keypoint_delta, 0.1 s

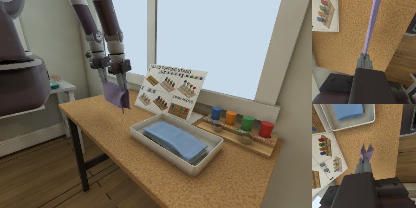R -155 194 708, 9 99 9, -70 13 -70, 5. L -288 194 845, 9 99 9, -69 13 -71, 5. Base. Camera 393, 1 37 93, 100 -2 0

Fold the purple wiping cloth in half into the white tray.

R538499478501500498507500505 L538499478506500503500501497 B500500500
